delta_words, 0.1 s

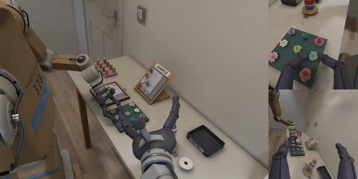R 54 345 376, -3 7 100, 90 -43 6, 126, tips 0 -74 146, 0 74 147. L -50 686 696, 54 77 -35, -55 0 -83, 23, tips 0 20 145, 0 -19 146. Base. Camera 718, 3 60 80, 100 -5 0

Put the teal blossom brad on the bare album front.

R right 0 tipaway 0 L right 0 close 15t500498499i500503499 B500500500
